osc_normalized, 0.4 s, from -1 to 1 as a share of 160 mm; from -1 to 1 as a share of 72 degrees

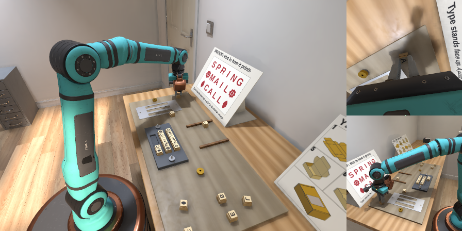R 531 493 864, 0 0 -100, 100 -2 0, 19. Camera 424 -503 1419, 6 81 -58, 100 -9 -2

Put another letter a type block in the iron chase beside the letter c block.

[-0.001, -0.003, 0.125, 0.000, 0.000, 0.000, 0.76]
